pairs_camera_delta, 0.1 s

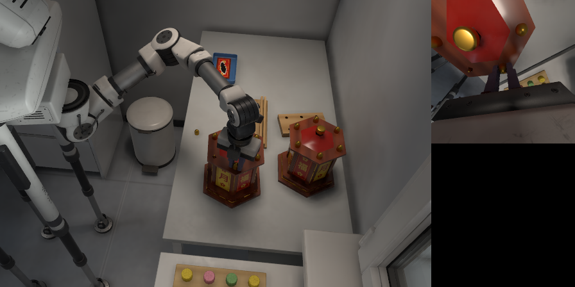R 60 61 1108, -3 63 78, 90 35 -25, 17. Base. Camera 1102, 3 -63 -78

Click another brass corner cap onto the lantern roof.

position x=+0 y=+1 z=+2 grip=+13
